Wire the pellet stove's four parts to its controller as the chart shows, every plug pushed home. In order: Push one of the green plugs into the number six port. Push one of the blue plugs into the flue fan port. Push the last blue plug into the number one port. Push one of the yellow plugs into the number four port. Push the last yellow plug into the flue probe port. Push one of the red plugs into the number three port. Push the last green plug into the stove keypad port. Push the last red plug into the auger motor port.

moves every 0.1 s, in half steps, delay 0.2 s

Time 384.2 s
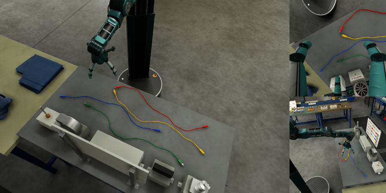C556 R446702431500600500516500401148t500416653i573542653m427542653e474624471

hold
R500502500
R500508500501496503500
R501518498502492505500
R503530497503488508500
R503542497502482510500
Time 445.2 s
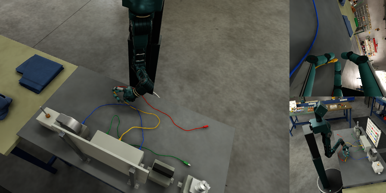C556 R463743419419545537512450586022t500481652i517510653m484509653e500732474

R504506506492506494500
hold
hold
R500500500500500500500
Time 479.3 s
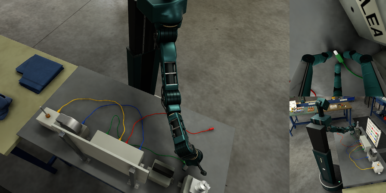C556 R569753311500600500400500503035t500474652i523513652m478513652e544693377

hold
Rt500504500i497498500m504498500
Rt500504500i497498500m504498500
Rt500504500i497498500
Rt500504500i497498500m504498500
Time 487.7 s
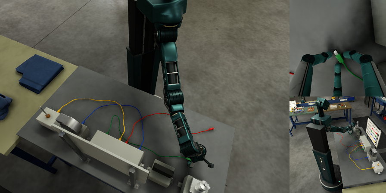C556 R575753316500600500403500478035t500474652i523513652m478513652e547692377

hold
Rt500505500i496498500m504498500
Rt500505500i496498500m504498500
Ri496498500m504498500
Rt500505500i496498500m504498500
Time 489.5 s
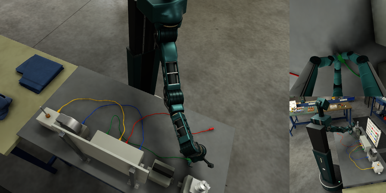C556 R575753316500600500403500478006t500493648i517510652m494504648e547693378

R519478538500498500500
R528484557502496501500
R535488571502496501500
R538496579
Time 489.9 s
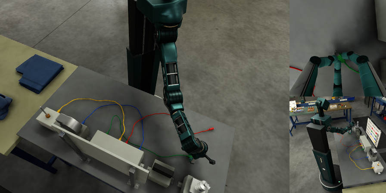C556 R578748322500600500403500477006t500493648i517510652m494503648e548701383

R542498576500504500500
R549500569500514500500
R556500558500522500500
R558502533502526501500
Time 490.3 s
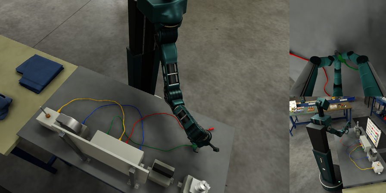C556 R586747337500600500403500478006t500493648i517510652m494503648e552711395

R556504506503528499500
R547506485501530498500
R537506474500530500500
R528506470500526500500
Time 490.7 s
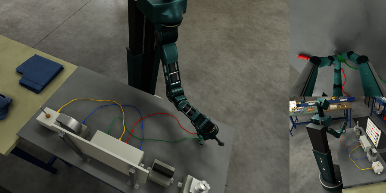C556 R598748343500600501400500496006t500493648i517510652m494503648e556713399

R521508472498524499500
R516512477498518499500
R512514481498514499500
R508514486500512500500
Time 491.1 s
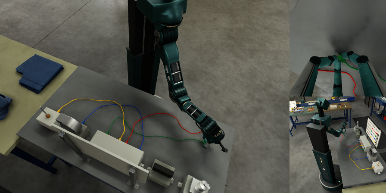C556 R603750337500600501401500515006t500493648i517510652m494503648e559710397

R505514489500510500500t500519487i463479471m524486479
R503508493t500511492i471483480m516491487
Rt500496500i488493493m499500499
Rt500485503i502501499m486508504
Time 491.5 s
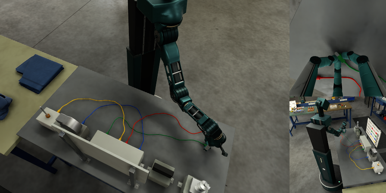C556 R605752335500600501402500522006t500493648i517510652m494503648e560709396

Rt500483504i504502500m484510505
Rt500483504m483510505
Rt500492502m491505503
Rt500499501m498501501
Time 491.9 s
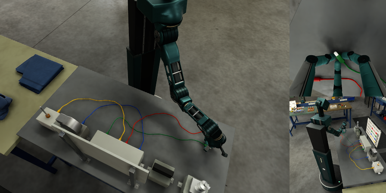C556 R605753334500600501402500522026t500478652i519511652m482510651e560710396

Rt500501500i499500500m501499500
R500498500t500505498i494497498m506496498
R500496500t500508497i490494496m511494496
R500488500t500501500i501501500m501500500
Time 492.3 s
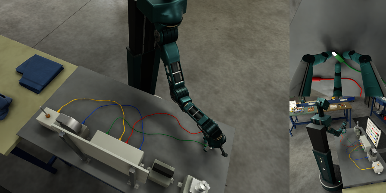C556 R605752335500600501402500522033t500474653i521512652m478513653e560710396

R500478500m497502501
R500466500t500496502i506504502m494503502
R500462500t500498501
R500474500
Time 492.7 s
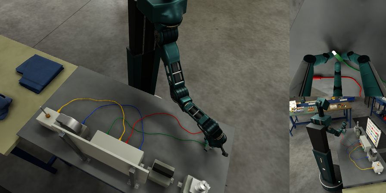C556 R605749335500600500402500522028t500477652i519511652m481511652e560709395

R500490500
hold
hold
R498502499498500495500t500504500i498499500m502499500
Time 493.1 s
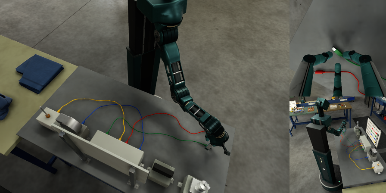C556 R605745334500600501402500522032t500475653i521512652m479512652e561708395

R496502498497500486500t500506500i496498500m504498500
R493502497496500479500
R491502496493500475500i496498500m504498500
R489502495493500471500t500503499i497498499m504498499
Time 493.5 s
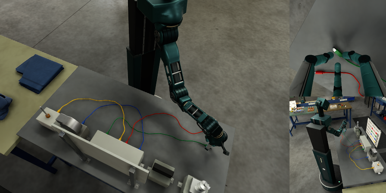C556 R605745334509600499403509522025t500480653i519511652m482511652e558710396

R488500497493498466500t500507497i492496496m508495496
R486498498492498462500t500501500i499500500m501499500
R485498500490500461500t500498501m499501501
R485498500492502462500
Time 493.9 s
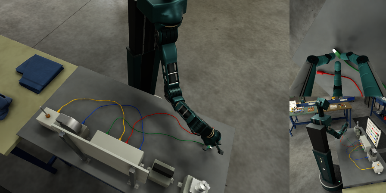C556 R603745333531595494407532520013t500485651i513508650m488507650e550716401

R486498503491502464500
R485498505491502464500
R486500507490502463500
R485502509492500462500
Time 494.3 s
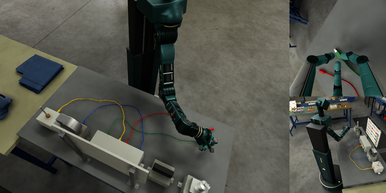C556 R600744333554583487419556518020t500482653i516509652m485509652e543721407

R487504510492500462500
R490506509493502466500
R492508509492502468500
R492506509494502474500
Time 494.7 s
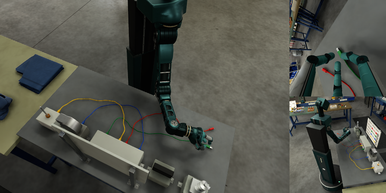C556 R598744335574565482436576515020t500482653i516509652m485509652e538725413

R494506508496502479500
R497502503
hold
R500500500500500500500
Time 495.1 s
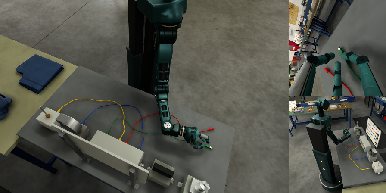C556 R597745336582553479449585513020t500482653i516509652m485509652e537726417

hold
R502502501
R506510501
R511518500500502500500
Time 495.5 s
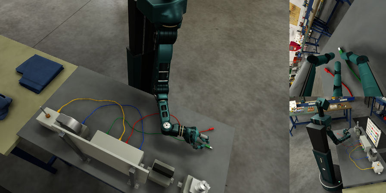C556 R597745336582553479449585513020t500482653i516509652m485509652e537726417

R512522498
R509522499
R507520499
R504518500t500503500i498499500m502499500
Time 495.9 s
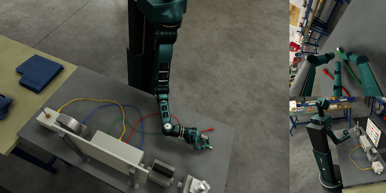C556 R599749336582553479449585514020t500482653i516509652m485509652e537726416

R503512499t500506500i497498500m504498500
R501508498i496498500
R500506500t500506500i496498500m504498500
R500506500t500506500i496498501m504498500
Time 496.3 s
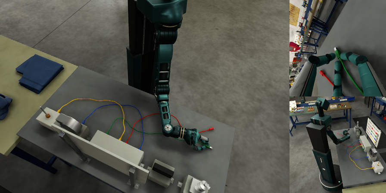C556 R600752336582553478449585514013t500486653i513508652m487507652e538726416

R500506500t500506500i497498501m504498500
R500508500t500506499i496498500m504498500
R502510501t500503498i496498498m504498498
R502512501t500507496i492495495m509495495
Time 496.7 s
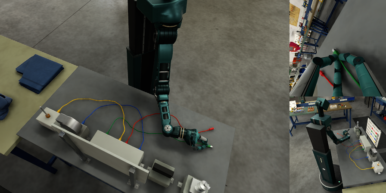C556 R600752336582553478449585513003t500492653i510506653m490506653e538725416

Rt500508496i490495495m510494495
Rt500507497i491495496
Ri492496496m508495496
hold
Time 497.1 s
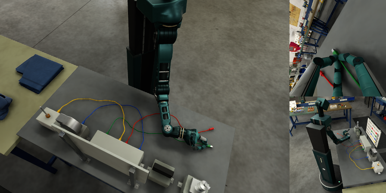C556 R600752336582552478449585513001t500494652i509505653m491505653e538725415

hold
R502510501
R502506501
R502500501
R502494501
R502486501
R502476501
R500474500t500504498
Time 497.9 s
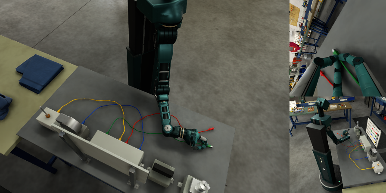C556 R600752336582553479449585514001t500495652i509505653m491505653e538726416

R500484500
R500494500
hold
hold
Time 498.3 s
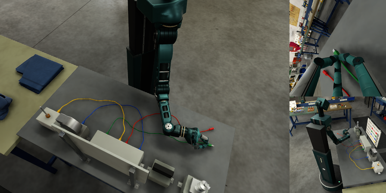C556 R600748336582553479449585514001t500495652i509505653m491505653e538726416

R498494495496506500500
R496488490493510501500
R494490484490516504500
R492496479487518505500
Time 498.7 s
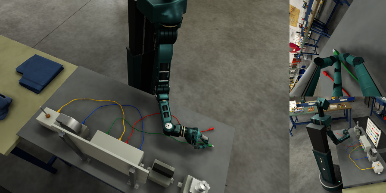C556 R600746335581553474449585514001t500495652i509505653m491505653e538726418

R490500472482524506500
R488500467481528505500
R485498463478530506500
R483498463476532510500
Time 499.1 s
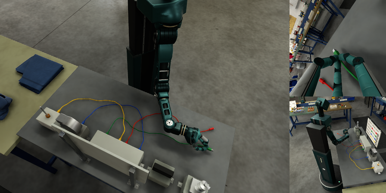C556 R597746329573552456448584512001t500495652i509505653m491505653e538728422

R481496462478534510500
R483498464480534511500
R483496469481532514500
R485496474480532516500
